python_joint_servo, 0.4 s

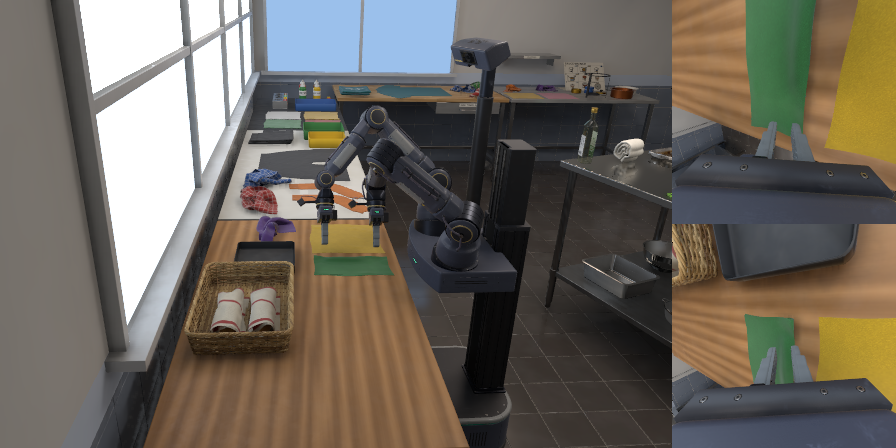R joints -3 45 11 95 5 38 4, 499 -12 63, 1 52 -85, 4 -85 -52, 20. L joints -23 58 36 106 -54 87 88, 315 15 63, 2 51 -86, -8 -86 -51, 20. Torso joints 490. Base. Camera 616 1813 905, -8 -92 -39, -100 8 2
right.servo_j([-0.049, 0.783, 0.192, 1.651, 0.093, 0.668, 0.075])
right.gripper.move(0.020)
left.servo_j([-0.395, 1.006, 0.627, 1.855, -0.950, 1.519, 1.542])
left.gripper.move(0.020)
torso.move(0.490)
base.move(0.000, 0.000, 0.000)

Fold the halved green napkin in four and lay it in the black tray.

right.servo_j([-0.171, 0.739, 0.117, 1.597, -0.057, 0.804, 0.079])
right.gripper.move(0.025)
left.servo_j([-0.151, 0.803, 0.781, 2.031, -0.946, 1.365, 1.320])
left.gripper.move(0.025)
